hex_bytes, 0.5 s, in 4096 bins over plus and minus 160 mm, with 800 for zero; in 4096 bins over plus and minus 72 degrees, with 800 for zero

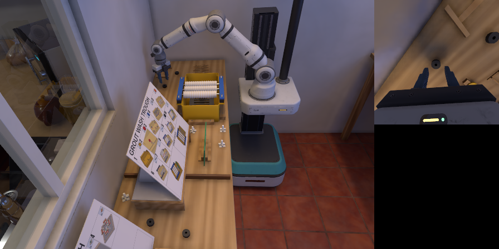R -221 902 1437, 1 100 0, 74 -1 67, 40. Base. Camera 964, -5 67 74, 100 8 0

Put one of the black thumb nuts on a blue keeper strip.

80D7E69FF7FE8017A9A1D800800800
